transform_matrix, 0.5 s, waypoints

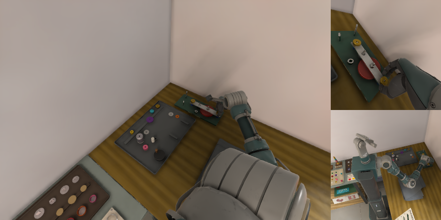R 274 -660 58, 0 -1 -100, 52 -85 1, 30, tips 16 25 124, 23 69 125, 6 71 125, -10 40 62, -22 40 56. Base. Head -46 48. Camera 105 -62 684, 47 -48 -75, -72 -70 0
matrix: 0.852 0.523 0.001 0.274 0.523 -0.852 -0.007 -0.660 -0.003 0.006 -1.000 0.058; gripper: 0.030; thumb: 0.016 0.025 0.124; index: 0.023 0.069 0.125; middle: 0.006 0.071 0.125; ring: -0.010 0.040 0.062; little: -0.022 0.040 0.056
base: 0.000 0.000 0.000
head: -0.797 0.838

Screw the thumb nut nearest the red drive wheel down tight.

matrix: 0.437 0.899 0.006 0.272 0.899 -0.437 -0.013 -0.661 -0.009 0.011 -1.000 0.059; gripper: 0.029; thumb: 0.015 0.026 0.124; middle: 0.006 0.069 0.125; ring: -0.010 0.040 0.066; little: -0.021 0.039 0.059
